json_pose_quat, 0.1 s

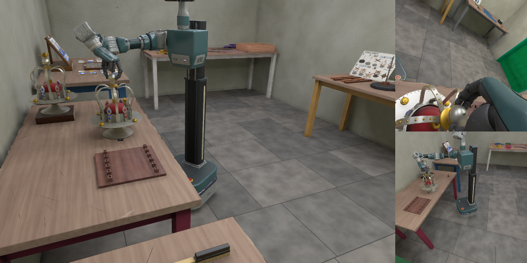R 582 -35 1030, 1 -1 -100, -45 89 -1, 31, tips 15 23 124, 24 68 125, 6 69 125, -10 43 56, -22 42 51. Base. Camera 1420 993 1308, -77 -49 -40, -55 84 3
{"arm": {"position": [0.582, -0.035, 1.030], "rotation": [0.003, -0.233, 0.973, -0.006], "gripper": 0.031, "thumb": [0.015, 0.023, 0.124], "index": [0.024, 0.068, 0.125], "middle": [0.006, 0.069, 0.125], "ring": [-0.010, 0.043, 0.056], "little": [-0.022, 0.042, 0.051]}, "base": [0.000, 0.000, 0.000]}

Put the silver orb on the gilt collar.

{"arm": {"position": [0.583, -0.034, 1.030], "gripper": 0.016, "thumb": [0.017, 0.044, 0.118], "index": [0.022, 0.057, 0.121], "middle": [0.006, 0.059, 0.121]}}
